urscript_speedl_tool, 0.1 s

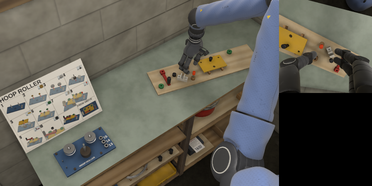R 248 1291 1188, -1 100 -1, -73 -1 -69, 54, tips 0 -39 177, 15 38 178, -15 37 178. Base. Camera 1407, -1 79 62, 100 2 0

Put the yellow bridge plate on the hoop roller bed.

speedl(in_tool([-0.013, -0.273, 0.014, 0.03, 0.00, 0.61]), a=5)
rq_move(165)
set_thumb([0.000, 0.000, 0.000])
set_index([0.000, 0.000, 0.000])
set_middle([0.000, 0.000, 0.000])
set_base([0.000, 0.000, 0.00])
